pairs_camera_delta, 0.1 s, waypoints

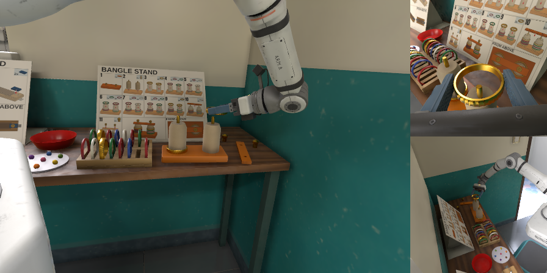R 41 -85 693, -84 9 53, 50 -24 83, 67. Base. Camera 302, 7 -95 -32

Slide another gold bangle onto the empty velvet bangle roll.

position x=-4 y=+8 z=+4 rotation rx=+0.1 ry=-0.1 rz=-0.5 grip=-4 | base forward=+0 left=+0 turn_left=+0.0
